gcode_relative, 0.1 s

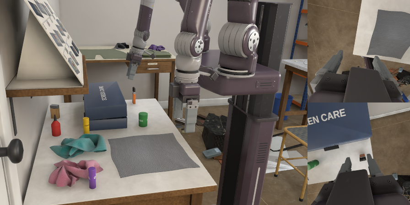R 306 -440 160, 26 -2 -97, -2 -100 1, 50. L 269 302 222, 0 0 -100, 1 -100 0, 94. Base. Camera 554 1064 574, -23 -91 -35, -97 23 3

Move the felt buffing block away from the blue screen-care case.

T1 G91 G1 X17.3 Y7.7 Z1.3 A-0.2 B-0.4 C-0.8 S49.6
T2 G91 G1 X0.3 Y0.2 Z-0.2
